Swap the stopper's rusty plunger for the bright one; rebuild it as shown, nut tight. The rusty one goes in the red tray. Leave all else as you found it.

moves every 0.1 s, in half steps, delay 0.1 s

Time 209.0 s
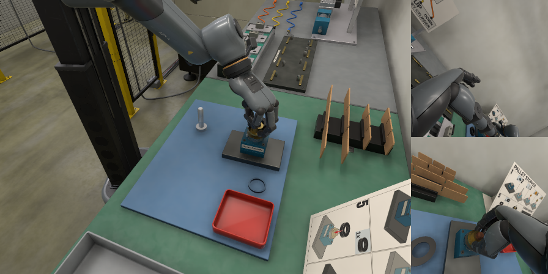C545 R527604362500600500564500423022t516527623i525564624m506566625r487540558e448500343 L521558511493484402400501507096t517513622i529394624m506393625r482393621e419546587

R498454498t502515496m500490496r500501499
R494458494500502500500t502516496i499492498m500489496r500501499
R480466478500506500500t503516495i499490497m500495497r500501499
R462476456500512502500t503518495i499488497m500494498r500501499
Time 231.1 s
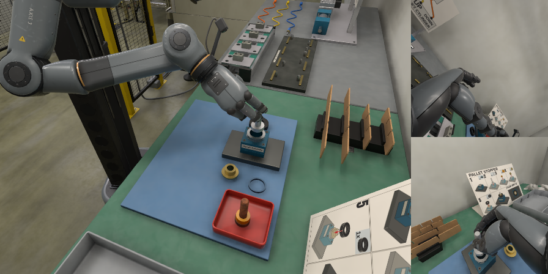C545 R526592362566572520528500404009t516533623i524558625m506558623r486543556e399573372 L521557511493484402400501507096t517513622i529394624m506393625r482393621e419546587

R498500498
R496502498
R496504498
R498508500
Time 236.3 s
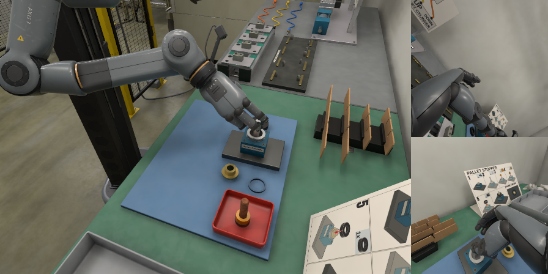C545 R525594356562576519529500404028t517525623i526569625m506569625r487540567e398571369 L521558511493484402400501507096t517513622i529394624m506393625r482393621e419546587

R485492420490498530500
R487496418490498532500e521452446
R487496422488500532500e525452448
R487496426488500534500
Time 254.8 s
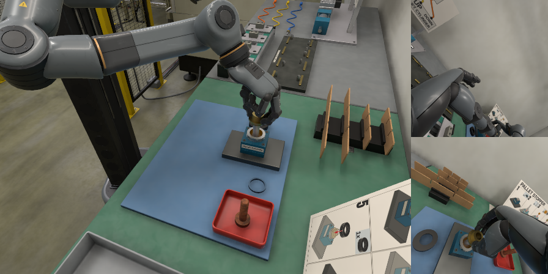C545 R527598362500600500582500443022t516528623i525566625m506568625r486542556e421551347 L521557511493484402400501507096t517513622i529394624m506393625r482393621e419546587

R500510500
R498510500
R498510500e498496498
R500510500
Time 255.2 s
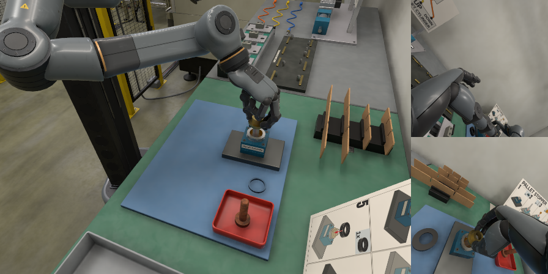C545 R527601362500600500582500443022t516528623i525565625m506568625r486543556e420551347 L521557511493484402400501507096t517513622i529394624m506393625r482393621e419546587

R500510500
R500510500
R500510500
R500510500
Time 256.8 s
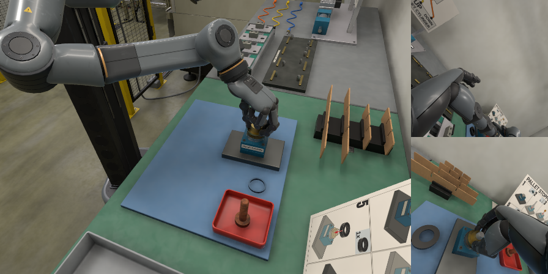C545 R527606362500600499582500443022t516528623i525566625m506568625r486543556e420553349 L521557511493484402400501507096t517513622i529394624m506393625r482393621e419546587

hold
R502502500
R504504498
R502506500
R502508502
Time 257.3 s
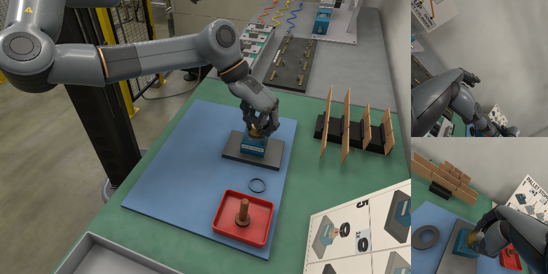C545 R528607362500600500582500443022t516528623i525565625m506568625r486543556e421553349 L521557511493484402400501507096t517513622i529394624m506393625r482393621e419546587

R500504504
R498502504
R496504502
R494506502
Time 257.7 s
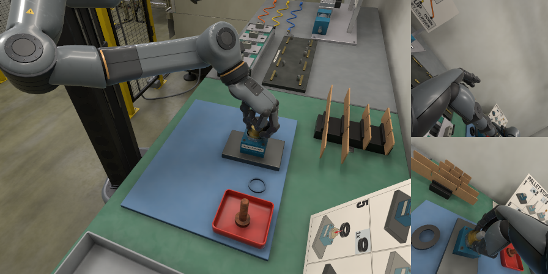C545 R528608362500600499582500443022t516528623i525565625m506568625r486543556e421554349 L521557511493484402400501507096t517513622i529394623m506393625r482393621e419546587

R496506500
R496508498
R498510498
R500510496
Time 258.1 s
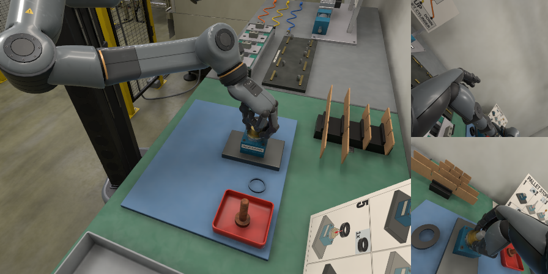C545 R527608362501600499582499443022t516528623i525565625m506568625r486543556e420554349 L521557511493484402400501507096t517513622i529394624m506393625r482393621e419546587

R502508498502500502500
R502508500
Rt504517495m500488495
R498508500
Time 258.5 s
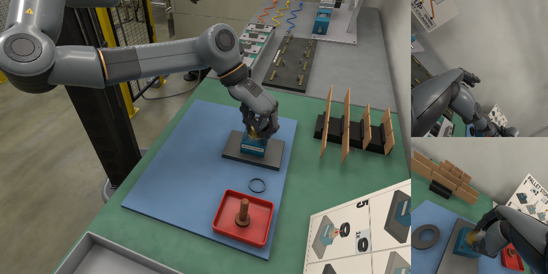C545 R528608362500600500582499443023t516527623i525565625m506567625r486543556e420554349 L521557511493484402400501507096t517513622i529394624m506393625r482393621e419546587

hold
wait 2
R500504500t501510498i500496499m500493498
R500506502t500501500i500499500m500499500
Rt500499500i500501500m500501500
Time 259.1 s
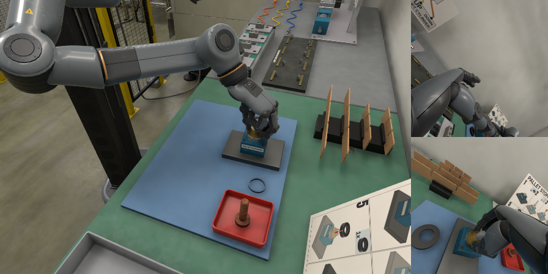C545 R528608362500600500582500443023t516527623i525565625m506567625r486543556e420554349 L521557511493484402400501507096t517513622i529394624m506393625r482393621e419546587

R498504500t500499500i500502500m500502500
R498484500t500498500i500503500m500503500
R500462500t500497500i500503500m500503500
R502448504500498500500t500492500i501509500m500507500r500499503
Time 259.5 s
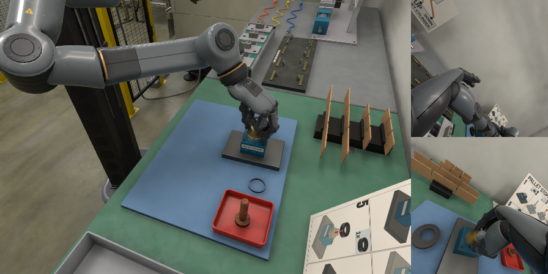C545 R527606362500600500582500443028t516525623i525568625m506570625r486543556e420553348 L521558511493484402400501507096t517513622i529394624m506393625r482393621e419546587

R502448512500496500500t501488500i501514500m500512500r500499505
R510462538500488500500t501484500i502516500m500515500r500499505
R519480566500478500500t500489500i501511500r500499505
R525494580500470500500r500499505
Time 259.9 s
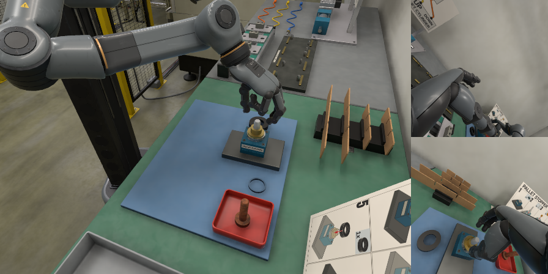C545 R529597368500600500586500449057t517510624i527584625m506584625r487542561e424552348 L521557511493484402400501507096t517513622i529394623m506393625r482393621e419546587

R525506580500464500500t500498500r500499504e532506504
R519532566500462500500e522506506
R512556548500462500500
R508576530502464500500
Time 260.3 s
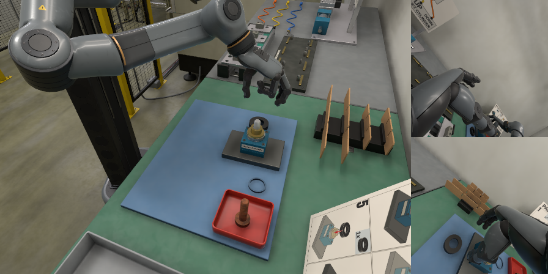C545 R534601384500600499596500473064t517507624i527587625m506587625r487541566e429554349 L521557511493484402400501506096t517513622i529394624m506393625r482393621e419546587

R506586516502466500500r500500501
R502574506502476498500
R500554502502486498500
R498528500
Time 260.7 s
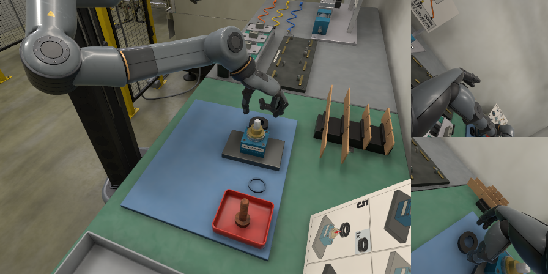C545 R535617387500600500600500494064t517507624i527587625m506587625r487541567e429557351 L521558511493484402400501507096t517513622i529394624m506393625r482393621e419546587

hold
R498502500500500500500
R500500500
R500502500
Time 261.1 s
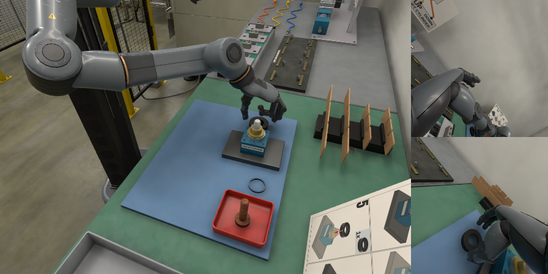C545 R534619387500600501600500496064t517507624i527587625m506587625r487541567e429557352 L521557511493484402400501507096t517513622i529394624m506393625r482393621e419546587

R500514500
R500530500498500500500
R500532500
R500526500
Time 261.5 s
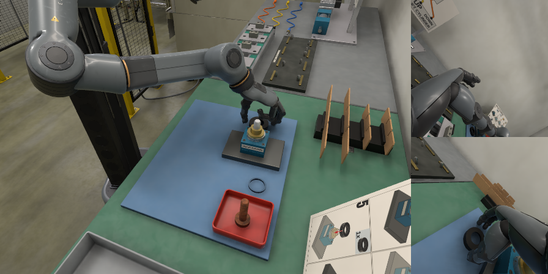C545 R535624387500600500600500496064t517507624i527587625m506587625r487541567e429559353 L521557511493484402400501507096t517513622i529394624m506393625r482393621e419546587

hold
R500504500
R500500500
hold
Rt500503500i500498500m500497500
Rt500508500i499492500m500492500
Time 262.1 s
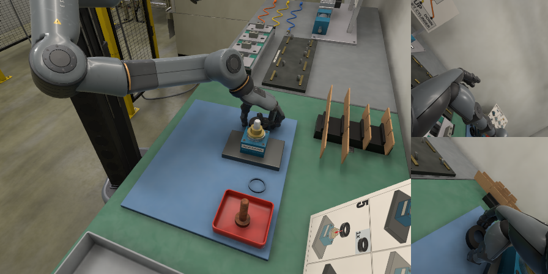C545 R535626387500600500600500496063t517507624i527586625m506586625r487541567e429560354 L521557511493484402400501507096t517513622i529394624m506393625r482393621e419546587

Rt500512500i499488500m500488500
Rt500506500i499493500m500493500
Ri500500499m500500499r500500499
Rt501513499i500498500m500497499r500500497
Rt502520497i500493499m500493498
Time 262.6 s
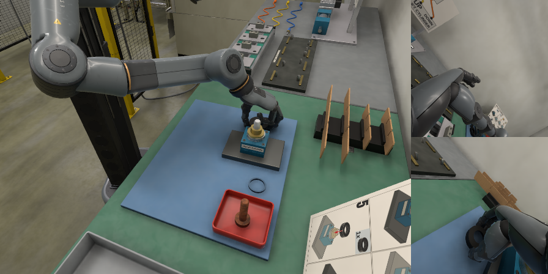C545 R535626387500600500600500496052t517512624i527581625m506580625r487541566e429560354 L521557511493484402400501507096t517513622i529394624m506393625r482393621e419546587

Rr500500497
Rt501519497i499488499m500488498r500500497
Rr500500497
Rt501519497r500500497
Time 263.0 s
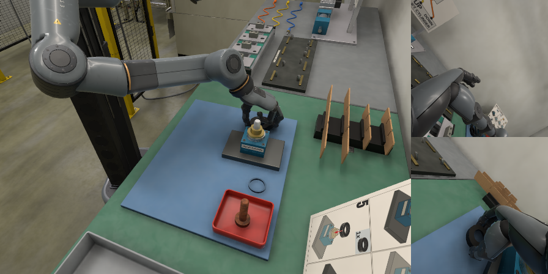C545 R535626387500600500600500496049t517514624i527580625m506580625r487541562e429560354 L521557511493484402400501507096t517513622i529394624m506393625r482393621e419546587

Rr500500497
hold
R500498500r500501497
R500482500500494500500
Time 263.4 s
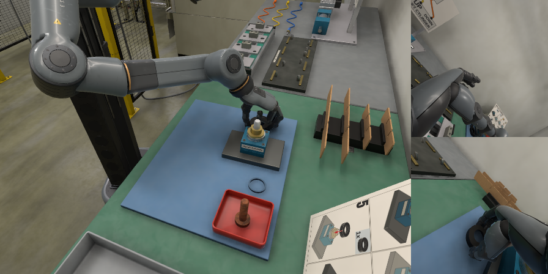C545 R535626387500600500600500496049t517514624i527580625m506580625r487541558e429560354 L521557511493484402400501507096t517513622i529394624m506393625r482393621e419546587

R500464500500484500500
R500448500500454500500r500501499
R500438500500426500500
R500440498500418500500
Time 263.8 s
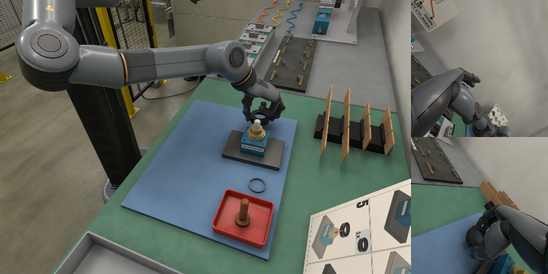C545 R534616387500600499596500529049t516514624i527580625m506580625r486542556e431546346 L521557511493484402400501507096t517513622i529394624m506393625r482393621e419546587

R500450496500422500500
R500456496500422500500
R500458494500422502500
R498458492502420502500
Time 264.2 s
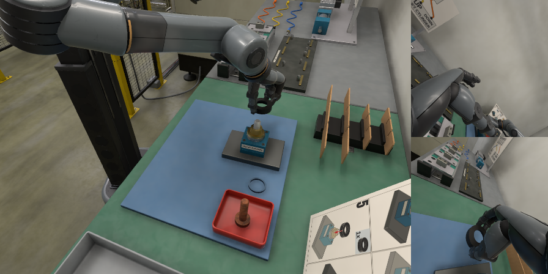C545 R534606386500600498564501577049t516514624i527580625m506580625r486543556e440530342 L521557511493484402400501506096t517513622i529394624m506393625r482393621e419546587

R496460488502414502500
R494462480502404502500
R492468470500398502500
R490478462500396502500
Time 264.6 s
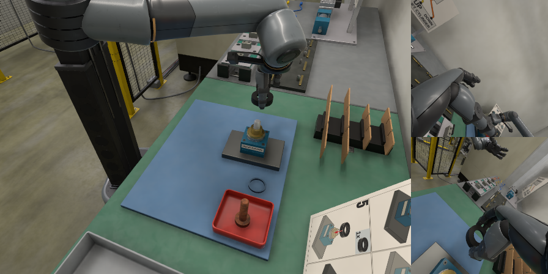C545 R533598381501600500500500600049t516514624i527580625m506580625r486543556e451533346 L521557511493484402400501506096t517513622i529394624m506393625r482393621e419546587

R488488458500396502500
R488496456498396502500
R488500452498396502500e558492533
R485502448498396502500e552466523
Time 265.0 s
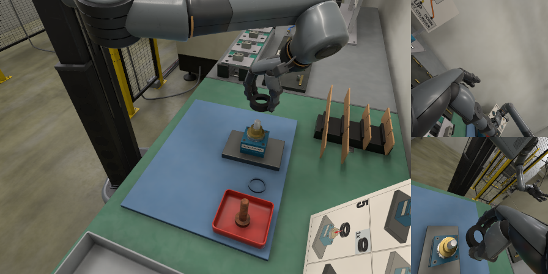C545 R530597372501600501430500571049t516514624i527580625m506580625r486543556e464534353 L521558511493484402400501506096t517513622i529394624m506393625r482393621e419546587

R485504448496402500500e538452512
R486510452496416500500e518462504
R490520466498436502500e510490506
R494530484498454502500e508508508
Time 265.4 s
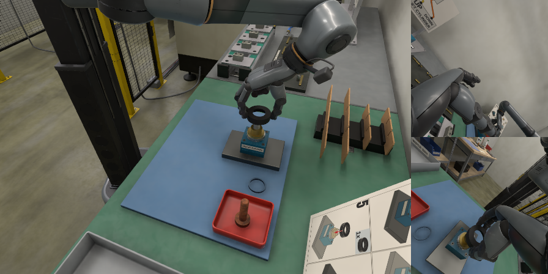C545 R528599362500600501401500517049t516514624i527580625m506580625r486543556e469527355 L521557511493484402400501507096t517513622i529394624m506393625r482393621e419546587

R498528496498474500500
R500514500498490500500
hold
hold
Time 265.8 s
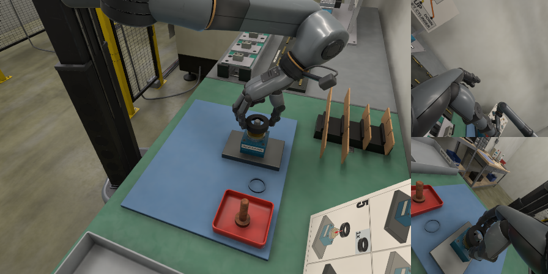C545 R527603362500600500400500505049t516514624i527580625m506580625r486543556e470528355 L521558511493484402400501507096t517513622i529394624m506393625r482393621e419546587

hold
R500502500
R500508502
R500512502
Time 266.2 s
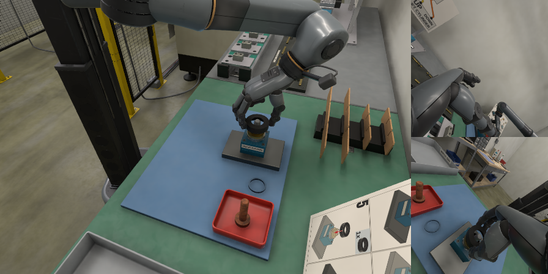C545 R527604362500600500400500505049t516514624i527580625m506580625r486543556e470529356 L521557511493484402400501507096t517513622i529394623m506393625r482393621e419546587

R500510500
R500510500
R500512500
R500512500
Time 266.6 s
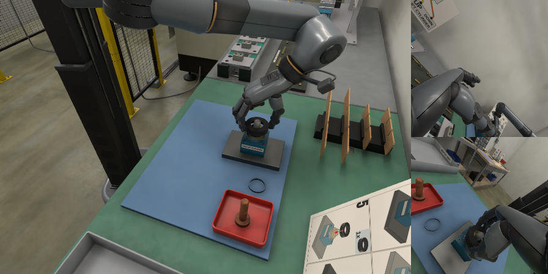C545 R528606362500600500400500505049t516514624i527580625m506580625r486543556e471530356 L521557511493484402400501507096t517513622i529394623m506393625r482393621e419546587

R500510500
R500510500
R498510500
R498510500
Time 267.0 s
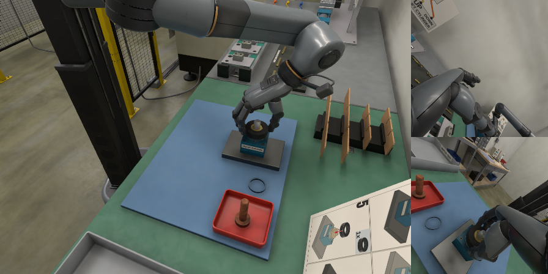C545 R527609362500600500400500505049t516514624i527580625m506580625r486543556e471531357 L521558511493484402400501507096t517513622i529394624m506393625r482393621e419546587

R500510500
R500508500
R500498500
hold
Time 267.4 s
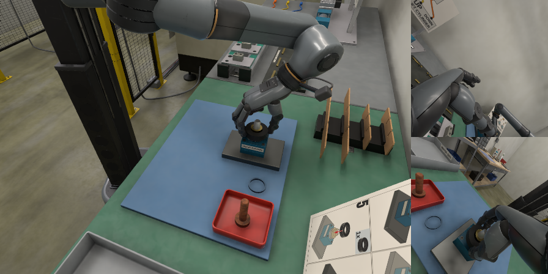C545 R527609362500600500400500505049t516514624i527580625m506579625r486543556e471532357 L521557511493484402400501507096t517513622i529394624m506393625r482393621e419546587

Rt503521497
hold
hold
hold
R500500500500520500500t502524495i499488498m500488497
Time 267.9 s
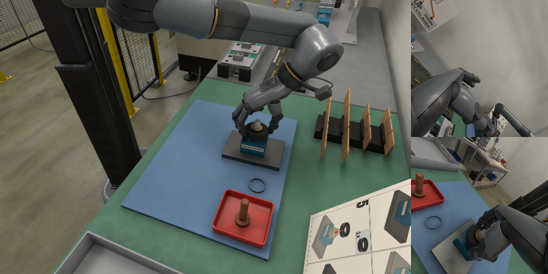C545 R527609362500600500400500505049t517514624i527580625m506579625r486543556e471532357 L521557511493484402400501507096t517513622i529394624m506393625r482393621e419546587

R500500500500542500500t503530493i499485497m500485496
R498502498500568498500t503531493
R498500498502590498500i499485498
R498500498502600500500e468496474
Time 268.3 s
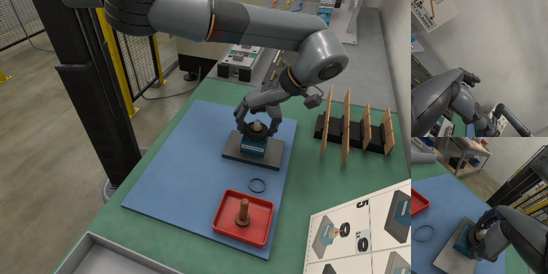C545 R527609362500600500414501551049t516514624i527579624m506579625r486543556e468533355 L521558511493484402400501507096t517513622i529394624m506393625r482393621e419546587

R498502498502600500500
R496500498502600500500
R496500498502602500500
R496500498502602500500e424470457
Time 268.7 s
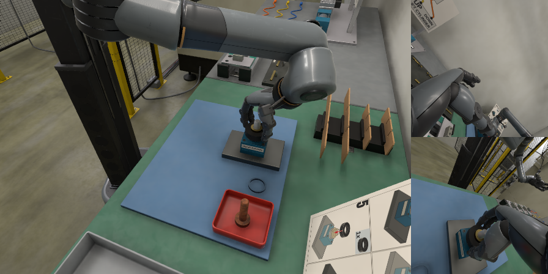C545 R527610362500600500472500596049t516514624i527579625m506579625r486543556e457531348 L521558511493484402400501507096t517513622i529394624m506393625r482393621e419546587

R496500498502602500500
R498500496500602500500
R498500498500600498500
R496500498502588498500
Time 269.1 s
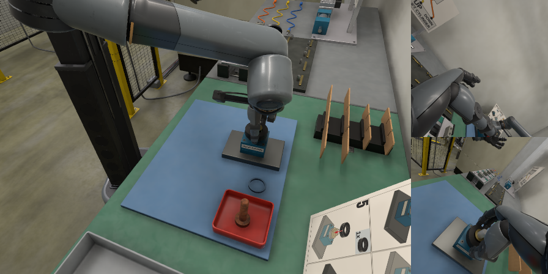C545 R527610362499600499546501589049t516515624i527580625m506580625r486543556e441522341 L521557511493484402400501507096t517513622i529394624m506393625r482393621e419546587

R496500496500578498500e462446490
R496502496500568500500
R496500498500556498500
R496500498500544498500
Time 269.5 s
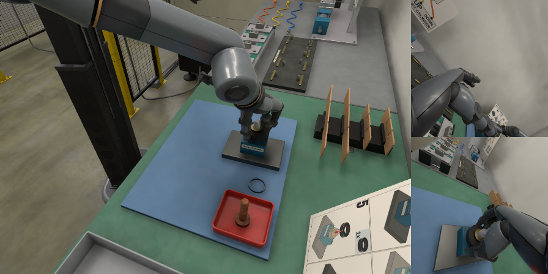C545 R527610362499600500584501554049t516515624i527580625m506580625r486543556e434512339 L521558511493484402400501507096t517513622i529394624m506393625r482393621e419546587

R498500498500538498500e492486500
R498502498500538500500
R496500500500540500500
R496502500500546500500
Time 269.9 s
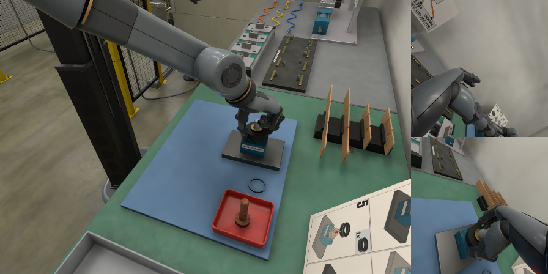C545 R527610362499600500596501527049t517515624i527580625m506580625r486543556e431512339 L521558511493484402400501507096t517513622i529394624m506393625r482393621e419546587

R496502500500552500500
R496500500500556498500
R496502500500568498500
R498502500500586500500e504544502
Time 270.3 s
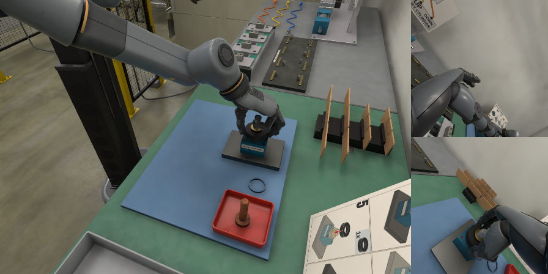C545 R527610362500600501599500483049t517515624i527581625m506580625r486543556e428519339 L521558511493484402400501507096t517513622i529394624m506393625r482393621e419546587

R498502500500598500500
R498502500500600500500
R500502500500600502500
R500502500500602502500
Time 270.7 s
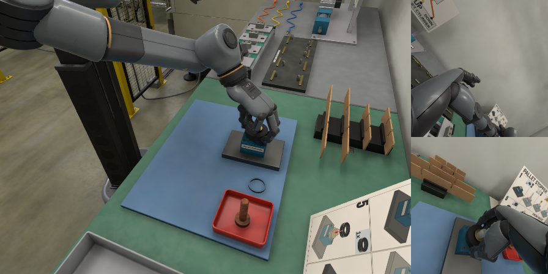C545 R527610362501600501561500421049t517515624i527580625m506579625r486543556e434533341 L521557511493484402400501507096t517513622i529394624m506393625r482393621e419546587

R500502498498602502500e566574539
R500502498498600502500
R500502498500592504500
R500502498500578504500
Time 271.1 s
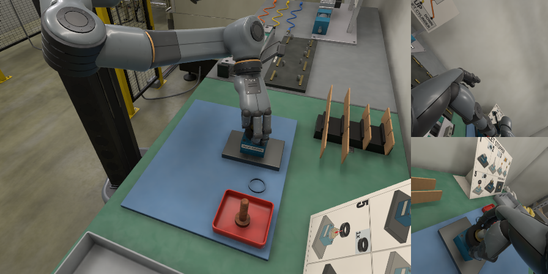C545 R527610362501600501492501400049t517514624i527580625m506579624r486543556e447548350 L521558511493484402400501506096t517513622i529394624m506393625r482393621e419546587

R500502498500560502500
R500502498500540502500
R498502498500522502500e514504510
hold
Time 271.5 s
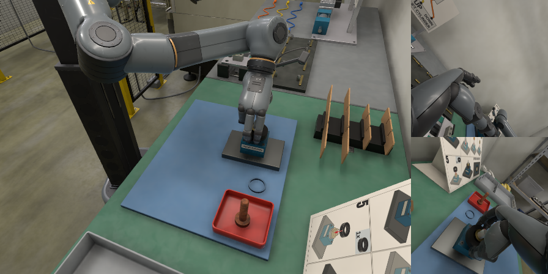C545 R527610362500600500460500408049t517514624i527580625m506579624r486543556e453553356 L521558511493484402400501506096t517513622i529394624m506393625r482393621e419546587

hold
hold
R500502498e506476488
Re514452478
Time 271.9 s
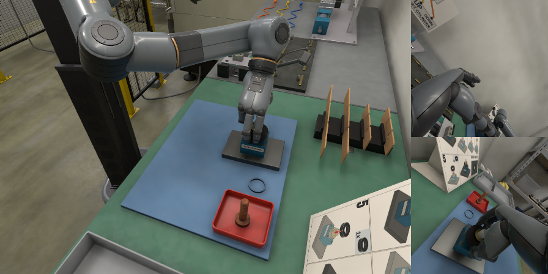C545 R527610362500600500460500409049t517514624i527580625m506579624r486543556e454551355 L521558511493484402400501507096t517513622i529394624m506393625r482393621e419546587

Re518442476
Re518440480
Re518440484
Re520438488
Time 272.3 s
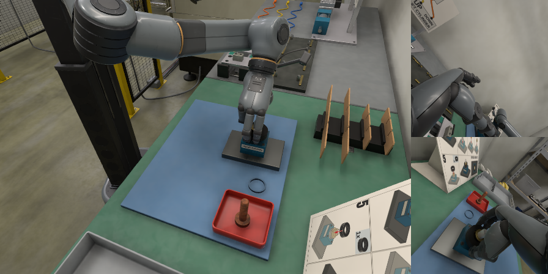C545 R527610362500600500460500408049t516514624i527580625m506579624r486543556e458538351 L521557511493484402400501507096t517513622i529394624m506393625r482393621e419546587

Re520442492
R500500498e518448496
Re520448500
Re524446504
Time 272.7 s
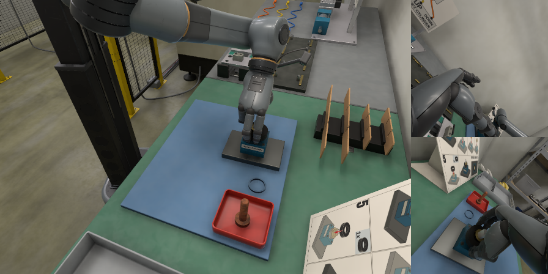C545 R527610362500600500460500408049t516514624i527580625m506579625r486543556e463527350 L521557511493484402400501507096t517513622i529394624m506393625r482393621e419546587

Rt503525495i499487498m500488497e522450506
Rt501510499i500495499m500495499
R500502498500498500500t500499500i500501500m500501500e502484500
R500502498500492500500t500499500m500501500
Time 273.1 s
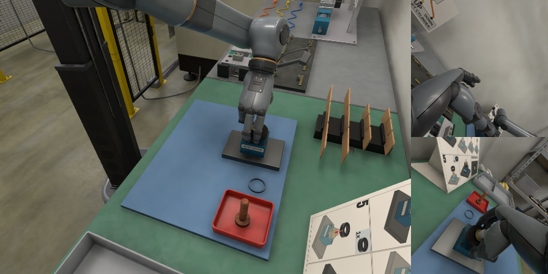C545 R527610362500600500460500408051t516512624i527580625m506579625r486543556e466520351 L521558511493484402400501507096t517513622i529394623m506393625r482393621e419546587

R500500500500482500500t500499500i500502500m500502500
R500500500500458500500t500499500i500503500m500502500
R498500500500434500500t500496500i500505500m500505500r500500501
R496500500500414500500t500494500i500505500m500506500r500499505
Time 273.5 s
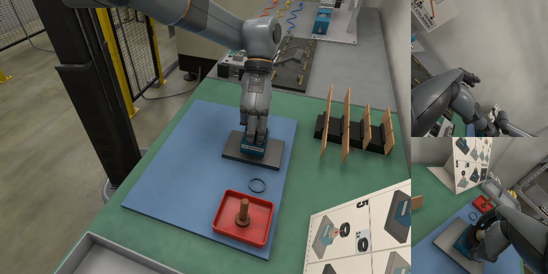C545 R527610362500600500489500401057t516510624i527584625m506583625r486543556e461518348 L521558511493484402400501507096t517513622i529394624m506393625r482393621e419546587

R498500500500398498500t500496500i500502500m500504500r500497506e438466467
R498500500500392498500t500499500m500501500r500498507
R498498502500392500500r500499505
R498500502500392500500t500501500
